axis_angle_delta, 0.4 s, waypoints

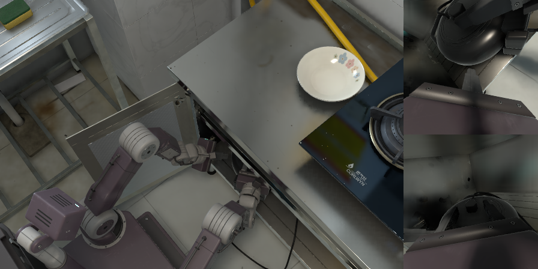R 638 66 112, 80 56 -20, 57 -82 0, 70. L 557 178 48, 63 -11 -77, -72 -43 -54, 0. Camera 81 -485 1729, 25 41 -88, 77 -63 -8

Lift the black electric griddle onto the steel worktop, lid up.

right position: 2.3 1.6 -0.2; rotation: -0.06 0.23 -0.97 0.1
left position: 0.0 0.0 0.0
